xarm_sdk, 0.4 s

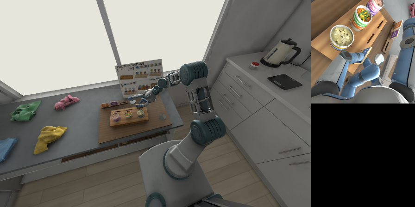R 540 86 92, 9 67 -73, 99 -13 0, 0, tips 0 -11 158, 116 0 144, 0 9 158, 23 0 99. Base. Camera 11 139 765, 58 -20 -79, -32 -95 0
arm.set_servo_cartesian([539.7, 85.6, 91.6, 179.6, -42.9, 82.8])
arm.set_gripper_position(1)
arm.move_thumb(0.0, -10.5, 158.3)
arm.move_index(116.3, 0.0, 144.1)
arm.move_middle(0.0, 8.6, 157.6)
arm.move_ring(23.4, 0.0, 98.5)
base.move(0.0, 0.0, 0.0)

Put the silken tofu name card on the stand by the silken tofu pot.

arm.set_servo_cartesian([540.9, 83.1, 86.0, 180.3, -43.0, 83.3])
arm.set_gripper_position(0)
arm.move_thumb(0.0, -3.8, 154.8)
arm.move_index(116.5, 0.0, 143.9)
arm.move_middle(0.0, -1.3, 152.5)
arm.move_ring(23.3, 0.0, 98.7)
base.move(0.1, 0.0, 0.0)
